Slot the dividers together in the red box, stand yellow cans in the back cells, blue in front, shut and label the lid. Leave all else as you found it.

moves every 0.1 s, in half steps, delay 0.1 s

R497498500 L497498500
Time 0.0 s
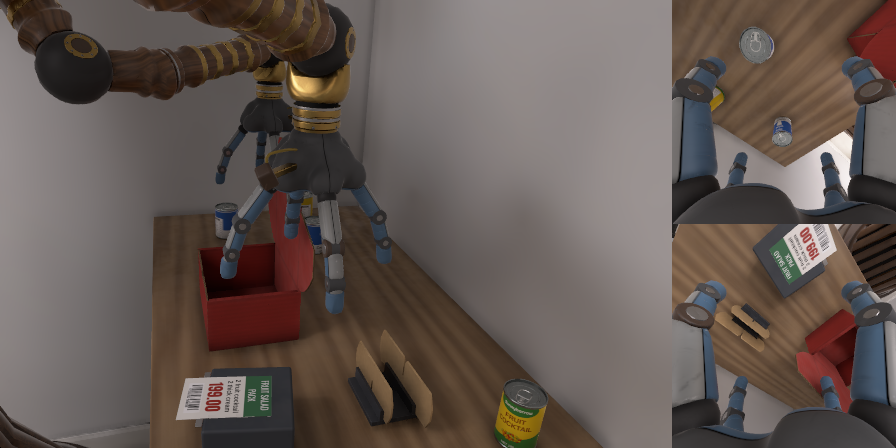C522 R497580408500600500469500595195t500390679i609500679m500609679r391500679e451481318 L467590537500600500531500405195t500610679i610500679m500390679r390500679e399527458

R499494501t500506500i494500500m500494500r506500500 L497498500
R501486501t500512500i489500500m500489500r511500500
R501484501i489500500m500489500r511500500
Rt500509500i489500500m500489500r511500500
Rt500506500i489500500m500489500r511500500
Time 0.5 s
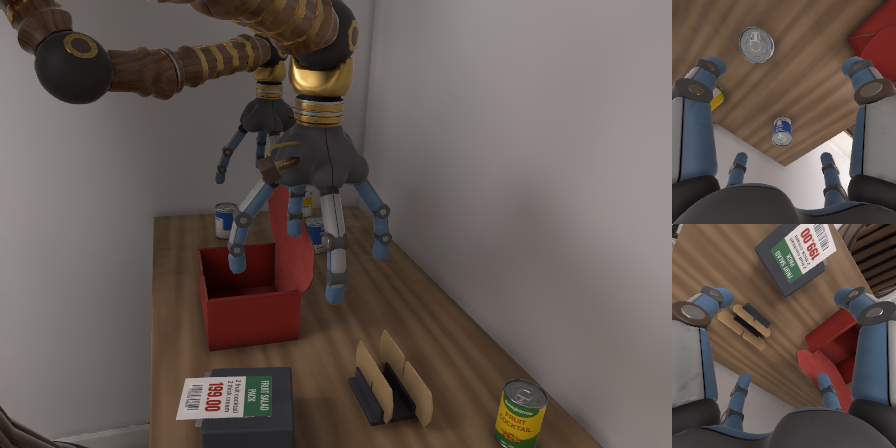C522 R497578408500600500469500595177t500402679i598500679m500598679r402500679e451480318 L467590537500600500531500405195t500610679i610500679m500390679r390500679e399527458

Rt500505500i489500500m500489500r511500500
Rt500505500i489500500m500489500r511500500
Rt500507500i489500500m500489500r511500500
Rt500508500i489500500m500489500r511500500
R494496503t500508500i489500500m500489500r511500500
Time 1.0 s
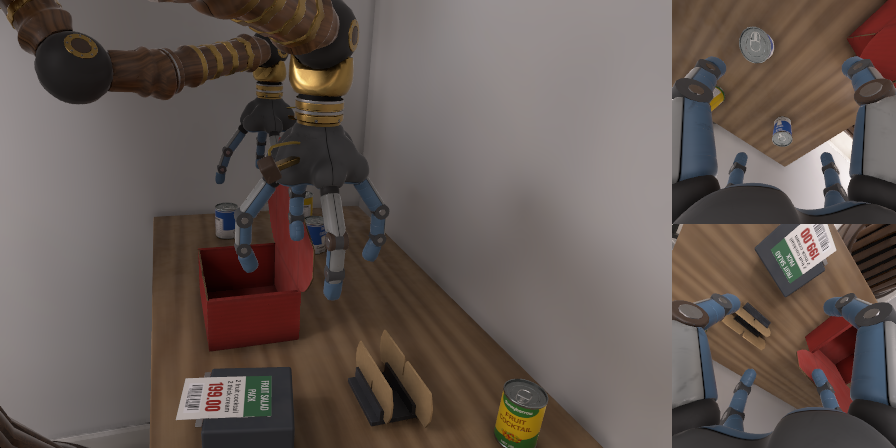C522 R497578408500600500469500595151t500411679i582500679m500582679r418500679e451480318 L467590537500600500531500405195t500610679i610500679m500390679r390500679e399527458

Rt500508500i489500500m500489500r511500500
Rt500509500i489500500m500489500r511500500
Rt500509500i488500500m500488500r512500500
Rt500509500i488500500m500488500r512500500
Rt500509500i488500500m500488500r512500500
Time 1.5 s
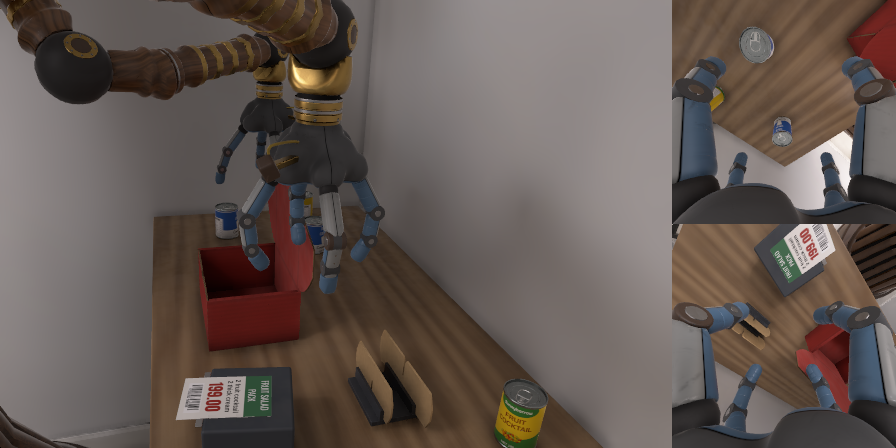C522 R497578408500600500469500595121t500425679i566500679m500566679r434500679e451480318 L467590537500600500531500405195t500610679i610500679m500390679r390500679e399527458

Rt500511500i487500500m500487500r513500500
Rt500512500i487500500m500487500r513500500
Rt500512500i487500500m500487500r513500500
R499492501t500513500i487500500m500487500r513500500e504494504 L497492503e504492504
R499478501t500513500i487500500m500487500r513500500e504482504 L497480503e504478504
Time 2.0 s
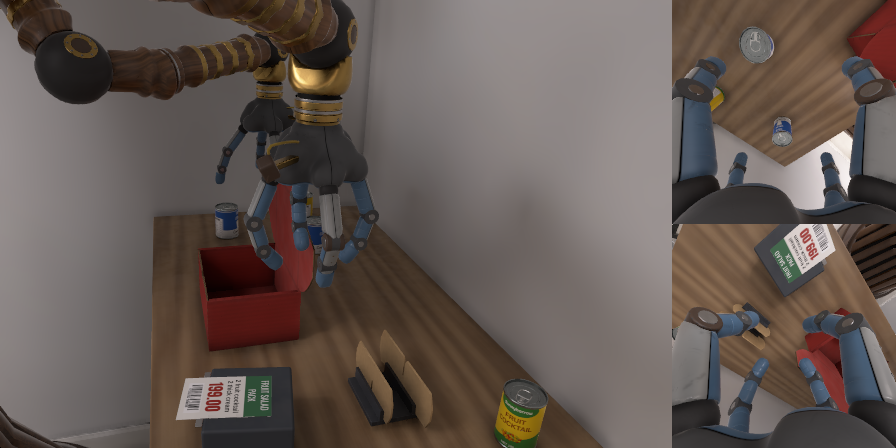C522 R497578408500600500469500595086t500442679i547500679m500547679r453500679e451480318 L467590537500600500531500405195t500610679i610500679m500390679r390500679e399527458

R496462502t500513499i487500499m500487499r513500499e502468504 L497464500e503464503
R496452502t500513499i487500499m500487499r513500499e503458503 L497452500e504456501
R496446502t500513500i494500500m500494500r506500500e503456503 L496448502e507454501
R496452502t500512500i495500500m500495500r505500500e503460503 L496454502e506456503
R499458501t500511500i496500500m500496500r504500500e502462504 L499458501e504458504
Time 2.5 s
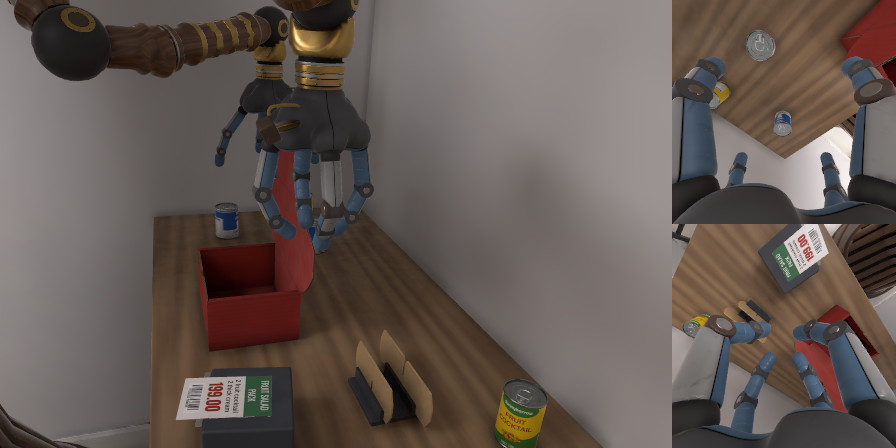C522 R497566408500600500469500595050t500462679i531500679m500531679r469500679e451470318 L467578537500600500531500405195t500610679i610500679m500390679r390500679e399518458

R499460501t500501499i495500498m500495498r505500498e503462506 L499460501e504458504
R497458503t500503498i490500496m500490496r510500496e503462506 L499460501e503458503
R496458502t500501500i499500500m500499500r501500500e502462504 L496460502e503458503
R496462502t500503501e502462504 L496462502e503458503
R497472500t500502501i504500502m500504502r496500502e503468506 L496474502e502462504
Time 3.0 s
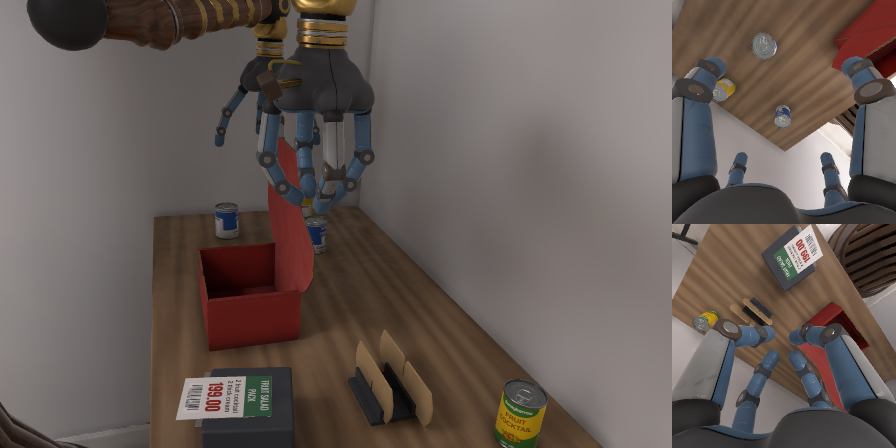C522 R497554408500600500469500595036t500470678i525500678m500525678r475500678e451457318 L467566537500600500531500405195t500610679i610500679m500390679r390500679e399504458

Rt500501500i499500500m500499500r501500500 L497488500
Rt500505497i492500496m500492496r508500496
Rt500501499i499500499m500499499r501500499
Rt500505499i495500498m500495498r505500498
R496496502t500507497i492500496m500492496r508500496
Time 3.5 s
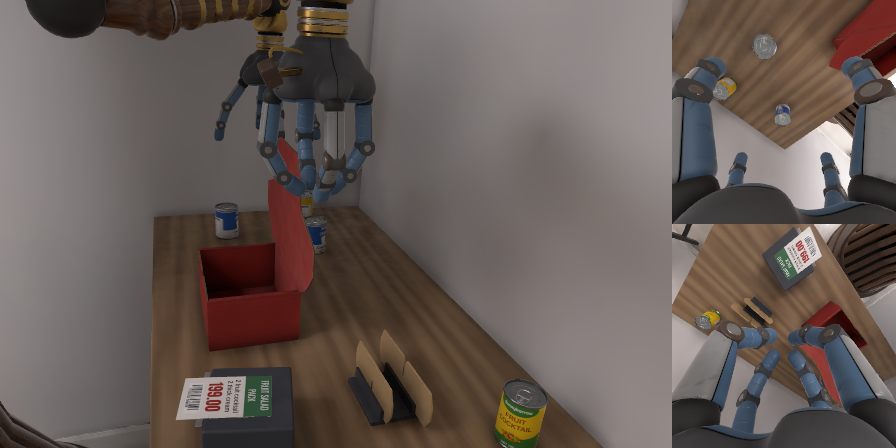C522 R497553408500600500469500595030t500473677i523500676m500523676r477500676e451455318 L467565537500600500531500405195t500610679i610500679m500390679r390500679e399502458

R499502501500502500500t500509496i487500494m500487494r513500494 L496498502
R514532500500514500500t500497502i507500503m500507503r493500503
R530564498499528499500t500493504
R535580498499534499500
R538580498501534499500e501552534
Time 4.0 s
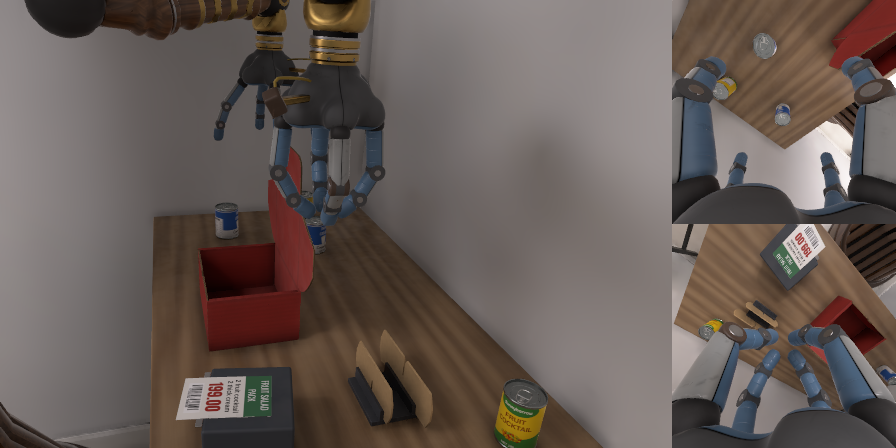C522 R503565407499600500486500599033t500473678i526500678m500526678r474500678e451464323 L467565537500600500531500405195t500610679i610500679m500390679r390500679e399502458

R538580498500534497500e502546535
R537578496500534497500
R535578498500534497500
R537578496500534497500
R537580496499534499500
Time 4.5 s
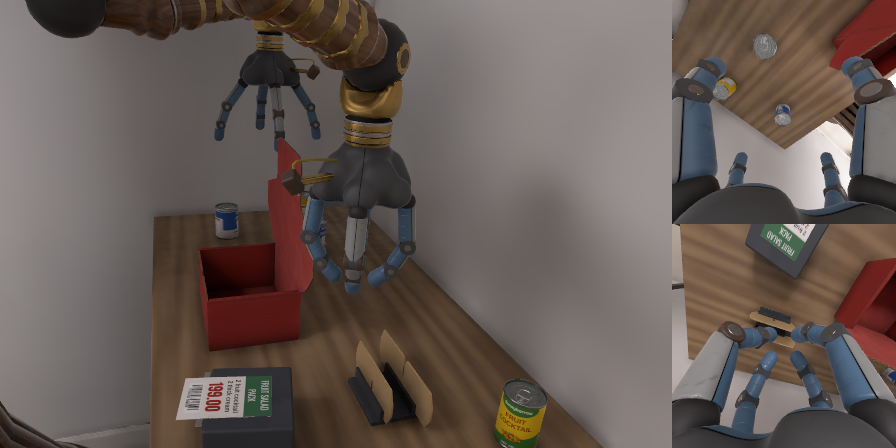C522 R514588406499600500519500598036t500472679i527500678m500527678r473500678e451477333 L467565537500600500531500405195t500610679i610500679m500390679r390500679e399502458

R538580498500534497500e507544559
R538580498500532497500
R535572498498530496500
R520544500498520496500
hold
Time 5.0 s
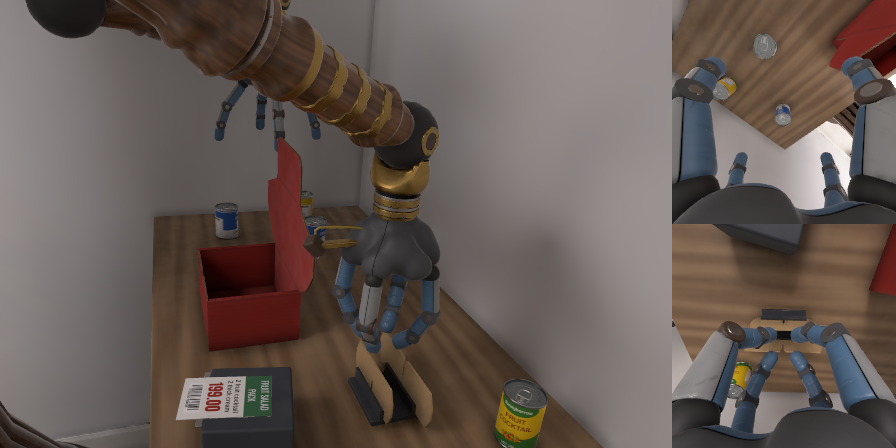C522 R524607405499600500544501590036t500472679i527500678m500527678r473500678e452487346 L467565537500600500531500405195t500610679i610500679m500390679r390500679e399502458

hold
hold
hold
hold
hold
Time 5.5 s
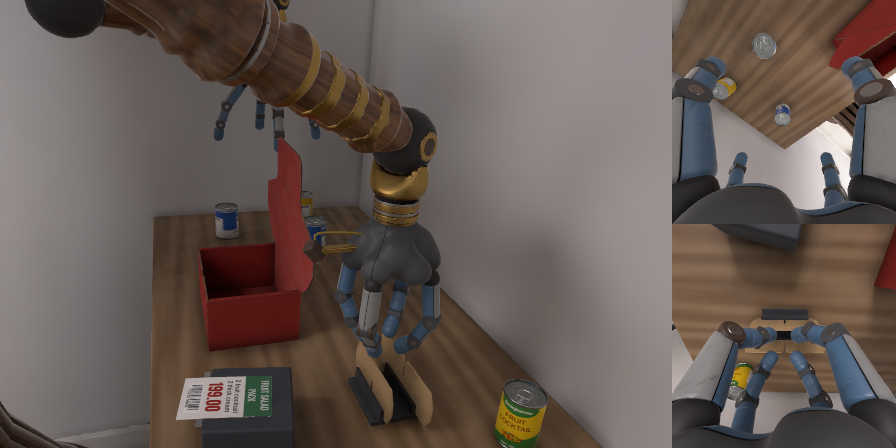C522 R524607405500600500545500589036t500472679i527500678m500527678r473500678e452488347 L467565537500600500531500405195t500610679i610500679m500390679r390500679e399502458

R500496503
R499496501
hold
hold
hold
L494498500 B501500500
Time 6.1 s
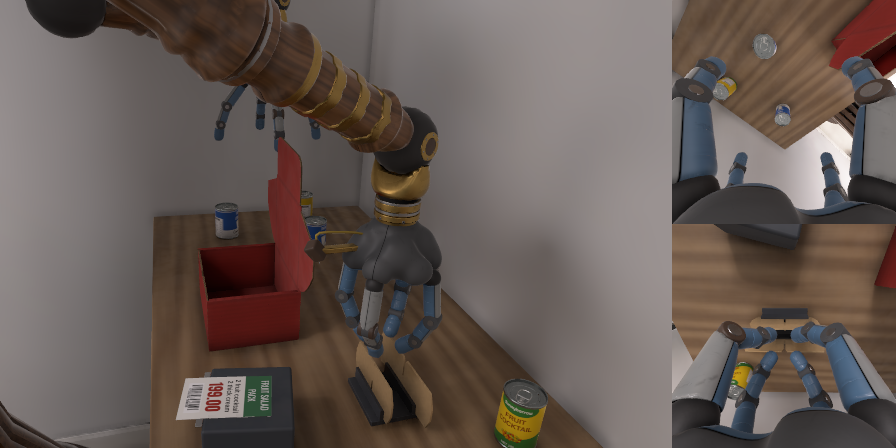C522 R524607405500600500545500589036t500472679i527500678m500527678r473500678e452488347 L467565537500600500531500405195t500610679i610500679m500390679r390500679e399502458

L490500499 B503500500
L484500499 B507500500
L480500498 B510500500
L477500495 B512500500
L474500492 B513500500
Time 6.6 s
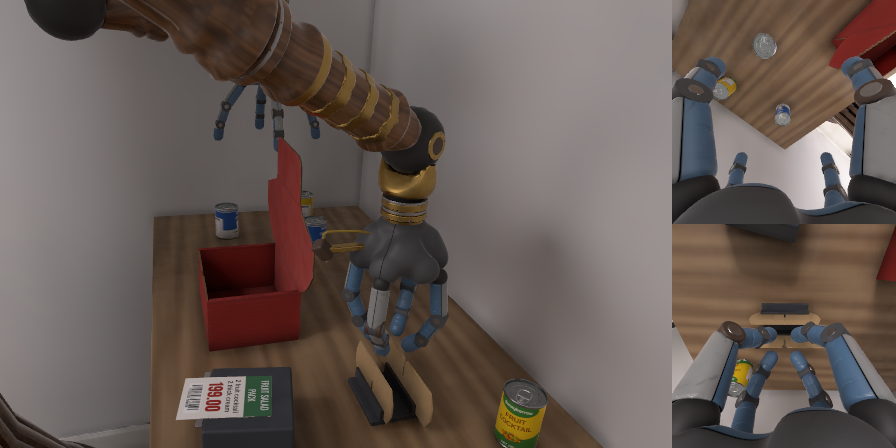C522 R527607406500600500545500589036t500472679i527500678m500527678r473500678e454488348 L467565537500600500531500405195t500610679i610500679m500390679r390500679e400503458

L473498494 B513500500
L474498495 B511500500
L477498495 B509500500
L482498496 B507500500
hold
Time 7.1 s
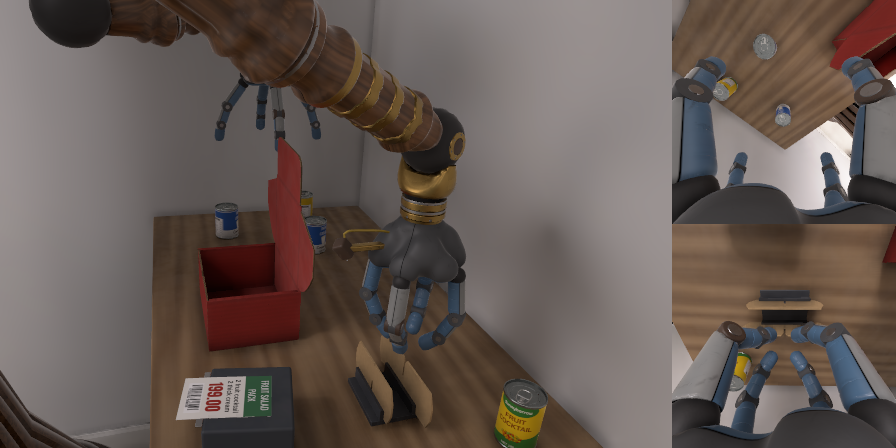C522 R534607408500600500545500589036t500472679i527500678m500527678r473500678e461488350 L467565537500600500531500405195t500610679i610500679m500390679r390500679e401506457

hold
hold
hold
L497500500
hold
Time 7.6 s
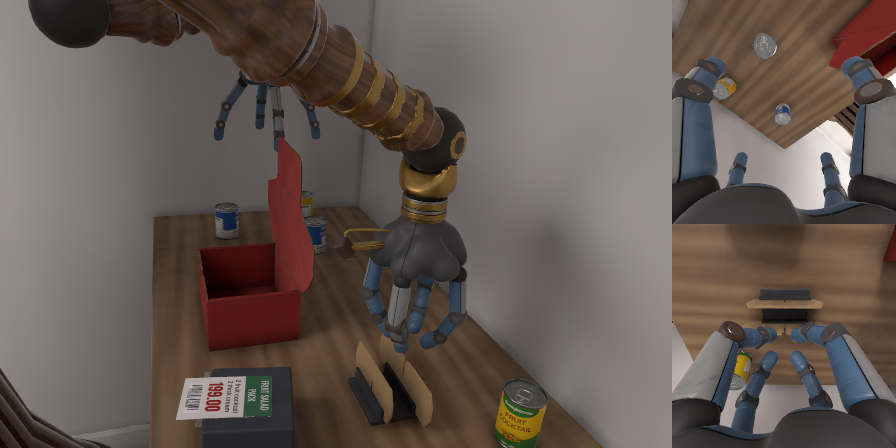C522 R534607408500600500545500589036t500472679i527500678m500527678r473500678e461488350 L467565537500600500531500405195t500610679i610500679m500390679r390500679e401506457

hold
hold
hold
R496500502
R496520502
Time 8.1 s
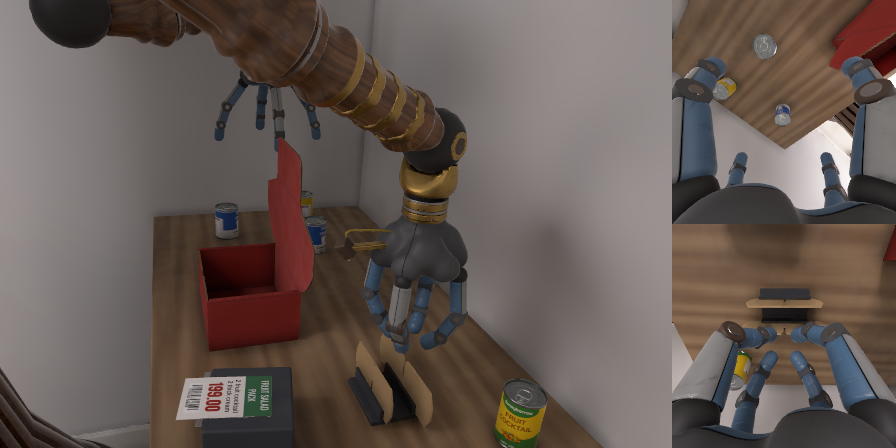C522 R534607408500600500545500589036t500472679i527500678m500527678r473500678e461488350 L467565537500600500531500405195t500610679i610500679m500390679r390500679e401506457

R499540501
R497544503
R497540503500500500500
R497534500
R497526500
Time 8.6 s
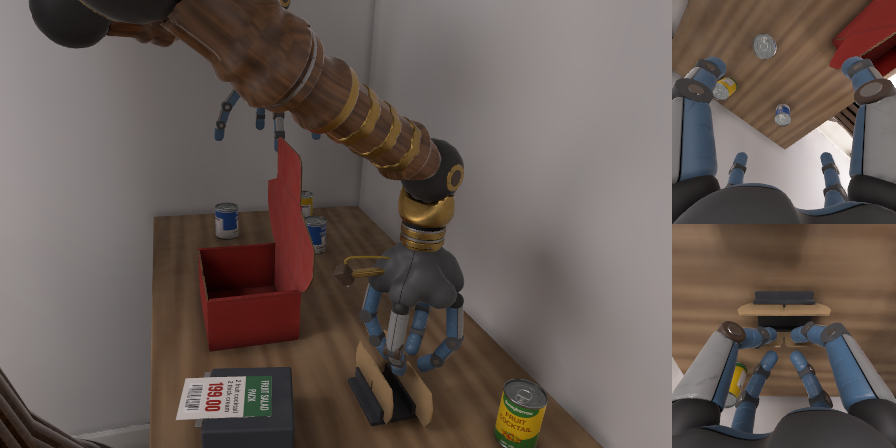C522 R534618409499600500545501589036t500472679i527500678m500527678r473500678e461492357 L467565537500600500531500405195t500610679i610500679m500390679r390500679e401506457

R496512502
hold
hold
R497498500
Rt500503500i498500500m500498500r502500500
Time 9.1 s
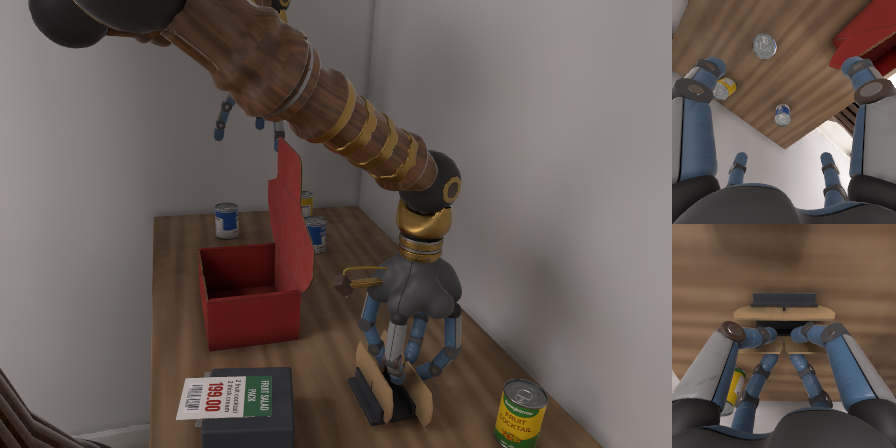C522 R534621409500600500545500589036t500472679i527500678m500527678r473500678e460494360 L467565537500600500531500405195t500610679i610500679m500390679r390500679e401506457

Rt500505500i496500500m500496500r504500500
hold
Rt500505500i496500500m500496500r504500500
Rt500505500i496500500m500496500r504500500
Rt500505500i496500500m500496500r504500500
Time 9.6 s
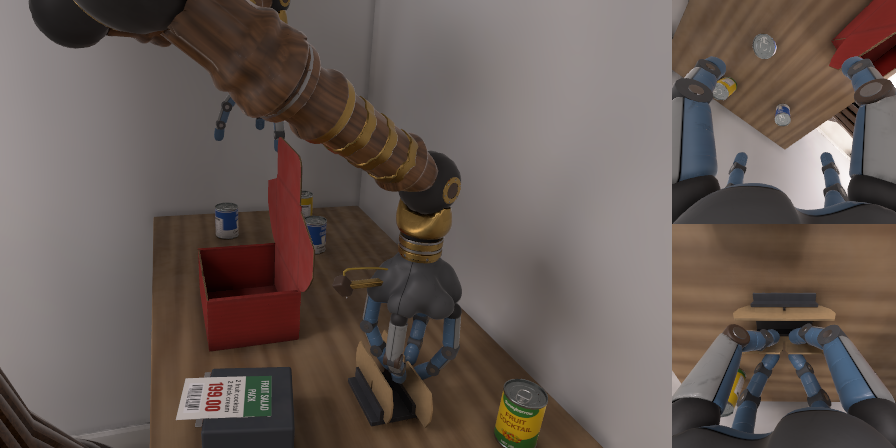C522 R534621409500600500545500589026t500478679i523500679m500523679r477500679e460494360 L467565537500600500531500405195t500610679i610500679m500390679r390500679e401506457

Rt500505500i495500500m500495500r505500500
Rt500505500i495500500m500495500r505500500
Rt500505500i495500500m500495500r505500500
Rt500505500i495500500m500495500r505500500
Rt500505500i495500500m500495500r505500500
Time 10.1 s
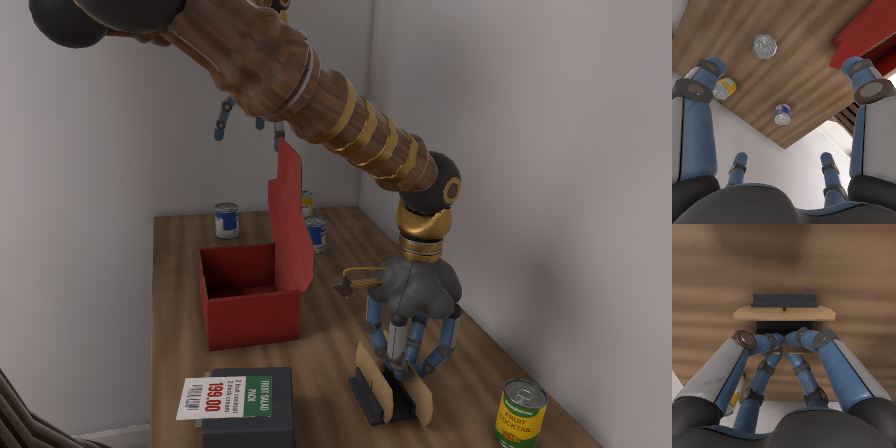C522 R534621409500600500545500589011t500486679i517500679m500517679r483500679e460494360 L467565537500600500531500405195t500610679i610500679m500390679r390500679e401506457

Rt500501500i495500500m500495500r506500500
Rt500499499i494500499m500500499r500500499
Rt500502499i498500499m500497499r503500499
Rt500508496i492500495m501491495r509499495
Rt500513495i487501492m501484492r516499492
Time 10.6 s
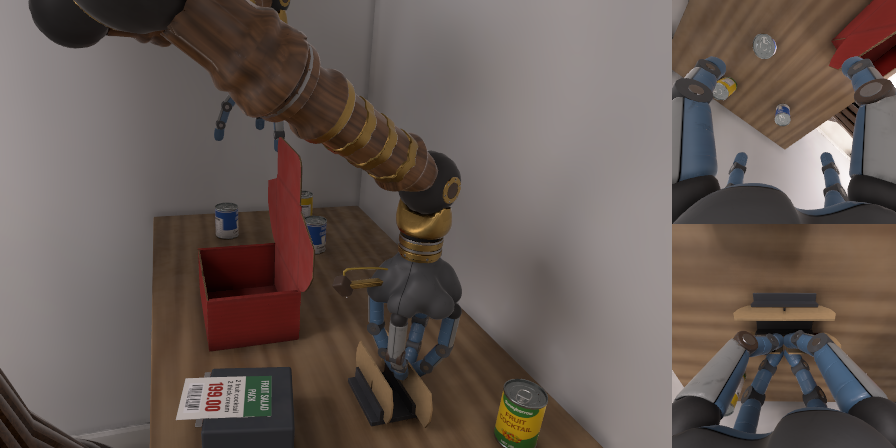C522 R534621409500600500545500589007t500487679i513500679m499514679r486501680e460494360 L467565537500600500531500405195t500610679i610500679m500390679r390500679e401506457

Rt500514492i482500489m501481489r520499488
Rr518499489
Rr518498489
Rt500512493
Ri484500490
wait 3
R494496500
hold
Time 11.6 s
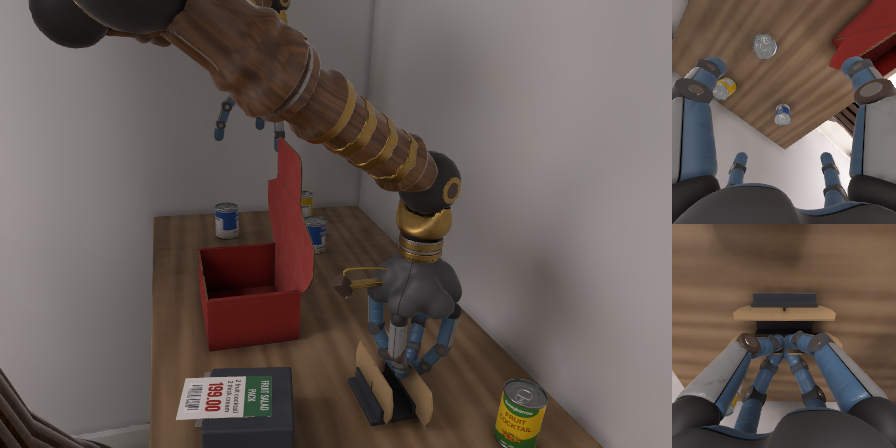C522 R534621409500600500545500589004t500489679i511500678m499513679r487501679e460494360 L467565537500600500531500405195t500610679i610500679m500390679r390500679e401506457

R497496500
hold
Rm503483489r518497489
R496480502 L491500495500492500500
R496452502e509478476 L480500483497476500500
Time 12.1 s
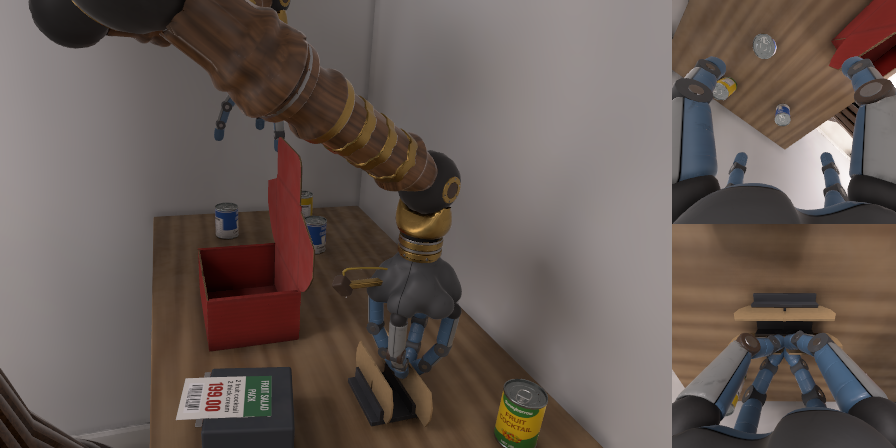C522 R534621408500600500545500589004t500489679i511500678m499513679r488501679e460494359 L467565537500600500531500405195t500610679i610500679m500390679r390500679e401506457

R491430497e509468459 L471498475497466500500
R481422493e502468449 L471496472499466501500
R462430488e489476442 L470498474499466501500
R435450482e472488434 L471500475497464500500
R412468477e457496429 L471500475497464500500
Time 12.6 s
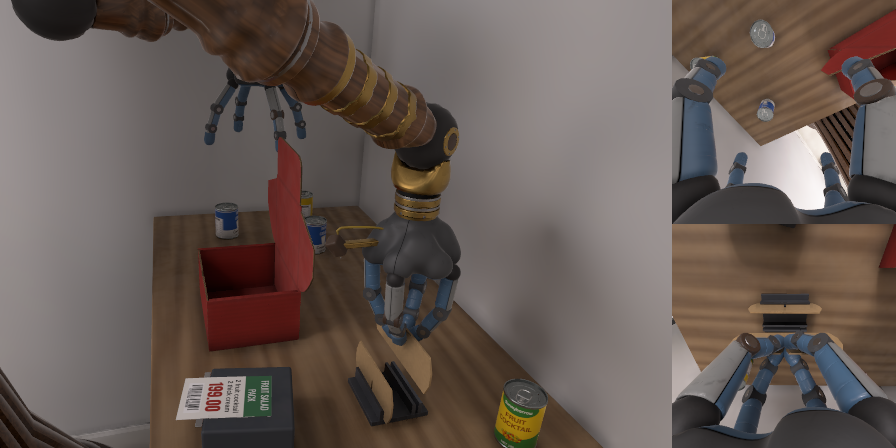C522 R530604407501600500545500589004t500489679i511500678m499512678r488501679e459487345 L461565531500600498557499418195t500610679i610500679m500390679r390500679e398502449

R402478473m503483490r517496489e450498428 L471498475499464501500
R397480468e447498430 L471498475499464501500
R397480468e445496433 L471500475499466501500
R400482474e446496443 L471500475497466500500
R403484482e451498453 L471498475497464500500
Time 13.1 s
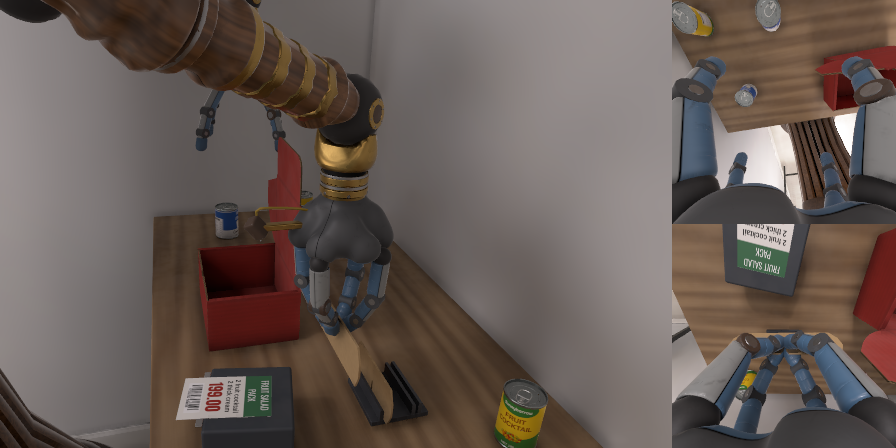C522 R504597399501600500545500589004t500489679i511500678m499512678r488501679e444486324 L453565524500600497582498443195t500610679i610500679m500390679r390500679e396496439

R415486508e468504475 L471498475499464501500
R433492544e492514506 L471500475497466503500
R449496576e513524532 L473502477496466502500
R461498596e524532550 L475504477497466500500
R463498603r517495490e527536559 L481508476499464501500
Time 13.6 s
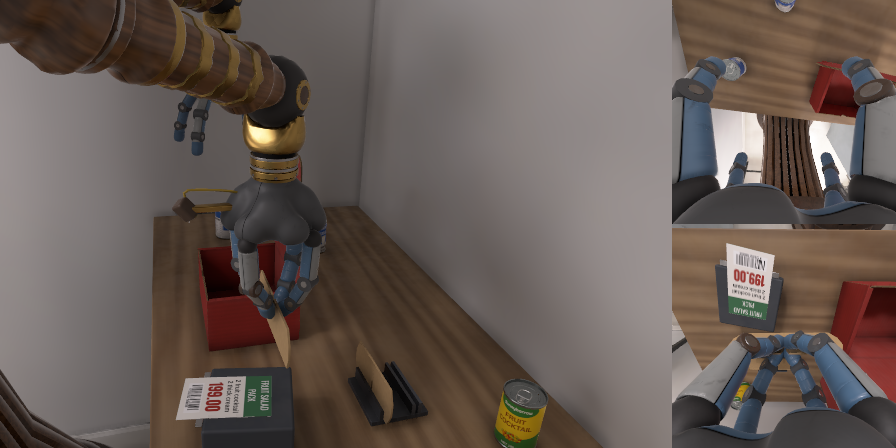C522 R484595405501600500545500589004t500489679i511500678m499512678r488501679e437488320 L446565516502600494597497474195t500610679i610500679m500390679r390500679e394488430

R463498603e526536563 L485516475499464501500
R463500600e524534567 L488522475499466501500
R463498600e521534570 L491524475497466500500
R463498600e519534573 L492526476497464500500
R464498601e517532577 L492526476499464501500
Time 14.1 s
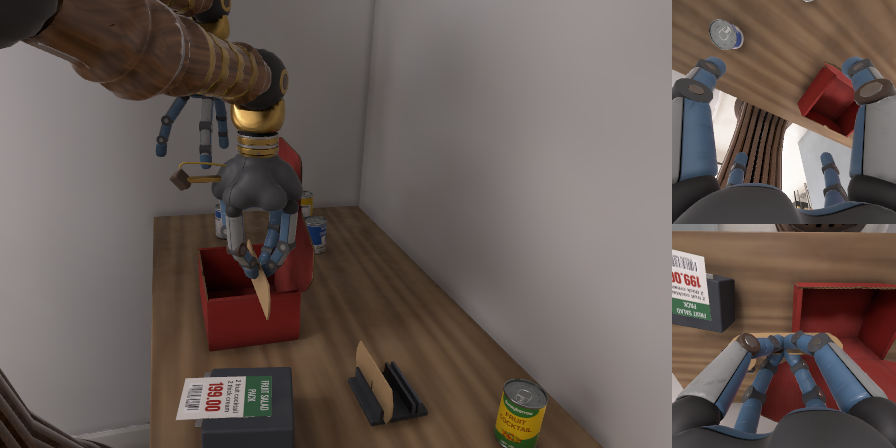C522 R474595433500600499545501589004t500489679i511500678m499512678r488501679e444498338 L443570509503600493600497509195t500610679i610500679m500390679r390500679e393480423

R463498603e516530579 L494526478499466501500
R464500601e513528582 L495526476497466500500
R472500578501500499500e509520563 L492526476497464500500
R484498537m504484491r517494490 L492526476499464499500
L494526475500466500500
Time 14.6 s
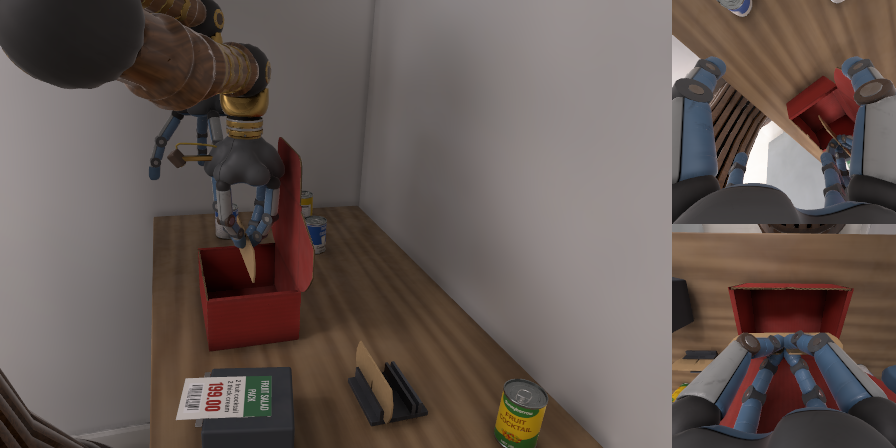C522 R466595460500600499545501589004t500489679i511500678m499512678r488501679e448506359 L442578502505600492590499543195t500610679i610500679m500390679r390500679e394473419

L494526472499466501500
L492526476497466500500
L494526478497466500500
L495520485499472501500e506488497
Le501496499
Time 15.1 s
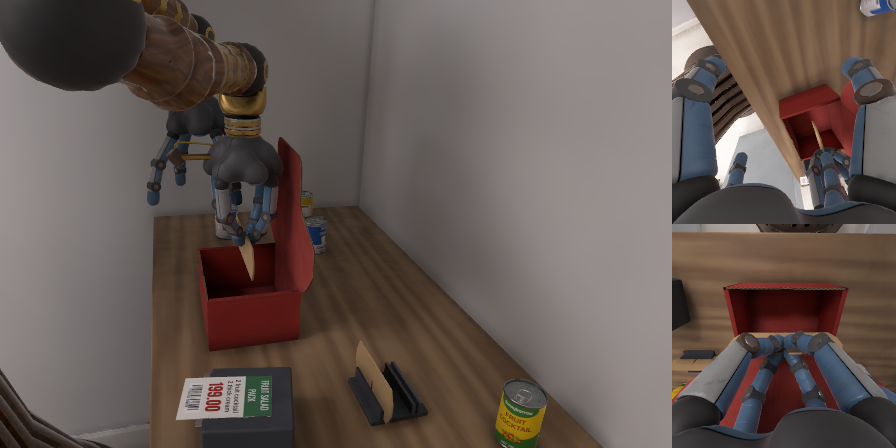C522 R465595460500600500545500589004t500489679i511500678m499512679r487500679e448506360 L441587494507599493569500573195t500610679i610500679m500390679r390500679e397466417

L496500502
hold
hold
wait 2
R499500501 L494498503
hold
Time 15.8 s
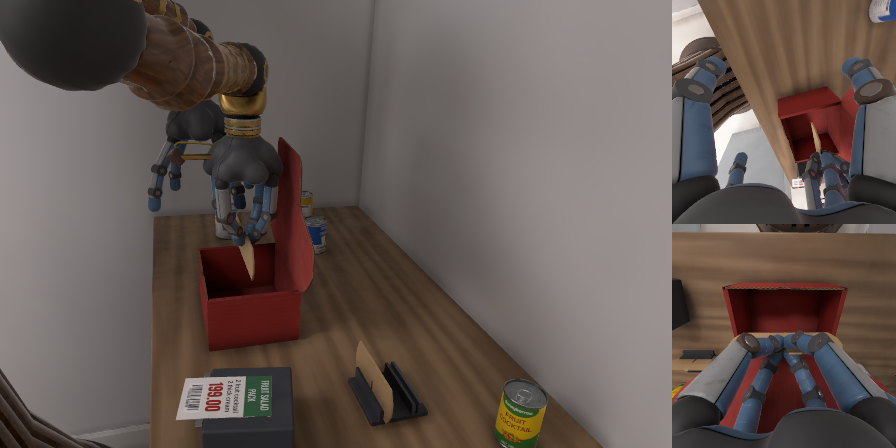C522 R465595460500600500545500589004t500489679i511500678m499512679r487500679e448506359 L440587494507600493567500574195t500610679i610500679m500390679r390500679e396466417

hold
hold
R497522500499502501500 L497520503500500497500
R499546501497504503500 L499540504
R497556503499504501500 L499552504
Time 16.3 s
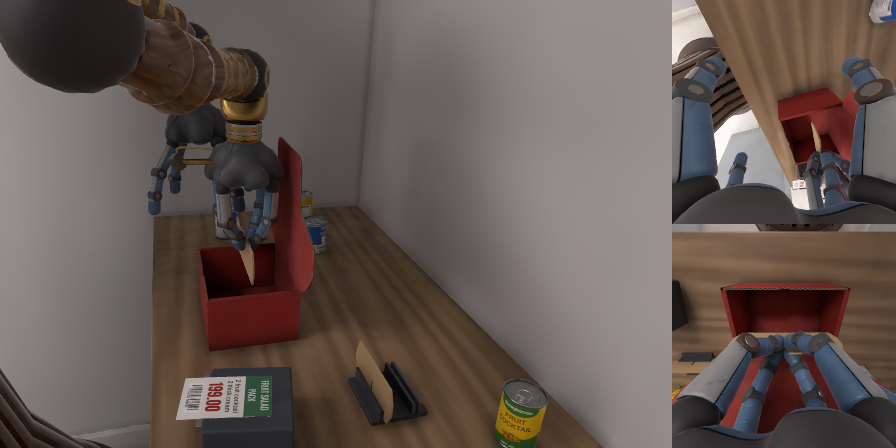C522 R465598460499600499546501589004t500489679i511500678m499512679r487500679e448507360 L440590494508599493567500574195t500610679i610500679m500390679r390500679e396467417

R499556501t499513492i483501489m504485491r517493489 L500554503
R497558500 L499556501e496536518
R497556500 L496556499e493538519
R497554500 L496554499e498534520
R497552500 L497554500e501532523
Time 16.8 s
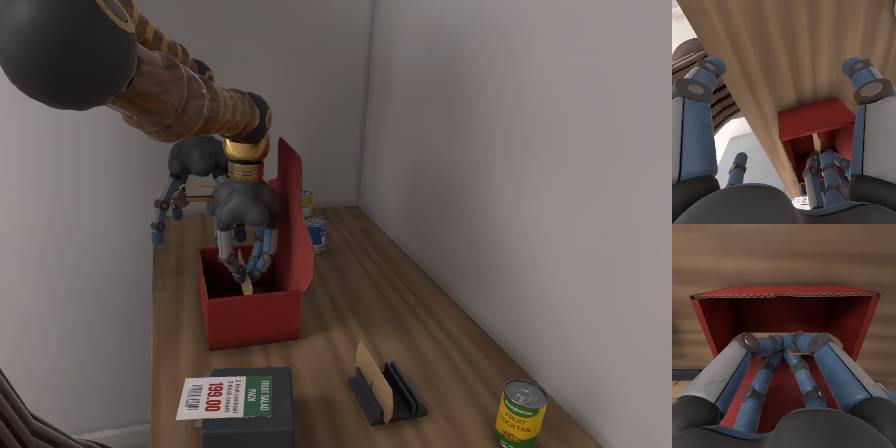C522 R466616460498600499547502588004t500489679i511500678m499512679r488500679e443512366 L440607494508599493567500574195t500610679i610500679m500390679r390500679e396478423

R499538501 L499554501e501532523
R499522501 L497550503e499530521
R496510502 L497534503
L497520500
L497514500
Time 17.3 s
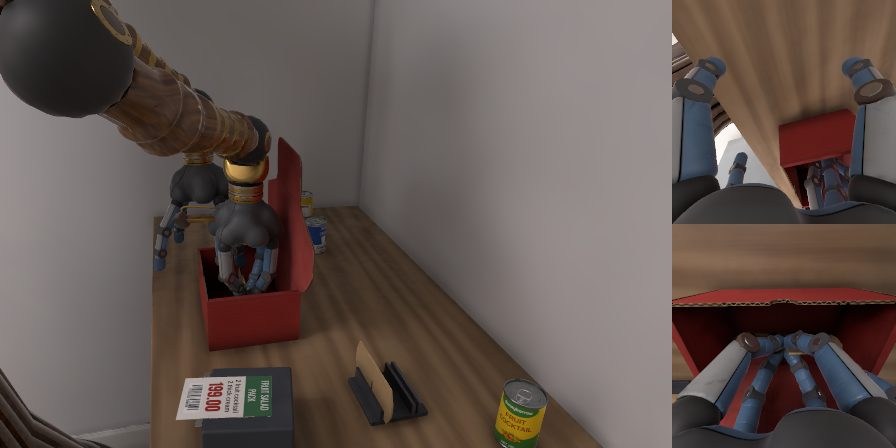C522 R466623460499600499547501588004t500489679i511500678m499512679r488500679e442513367 L440619495508599493567500574195t500610679i610500679m500390679r390500679e395484428

L497512500
R499498501
L497504503
Lr502500501
hold
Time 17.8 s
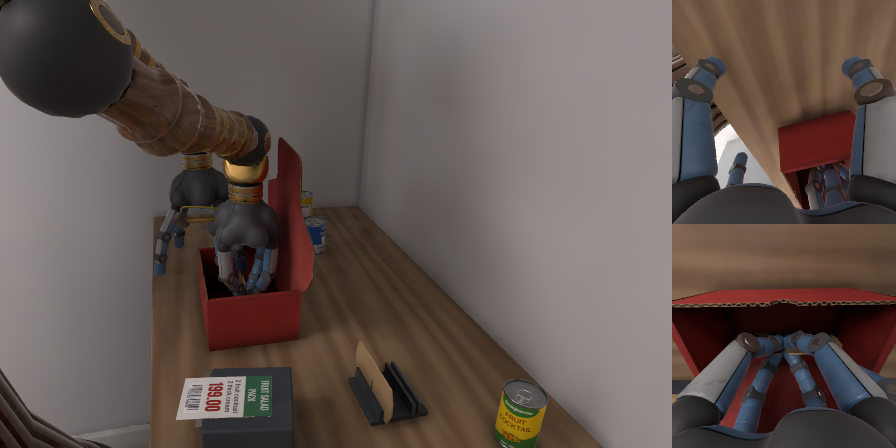C522 R466623460499600499547501588004t500489679i511500678m499512679r488500679e442513368 L441621495509599492567500574195t500610679i610500679m500390679r388500678e395486428

Rt499510494i487500492m504489493r513496492 Lr503500501
Rt500503498i496500498m501496498r505498498
Rt500499500i501500500m500501500r499500500 Lr504500502
Rt500499500i501500500m500501500r499500500
Rt500498500i502500500m501502500r498500500
Ri502500499m501502499r498499499 Lr505499502
Rt500494499i505500499m501506499r495499499
Rt500487499i511501500m501512499r488499499
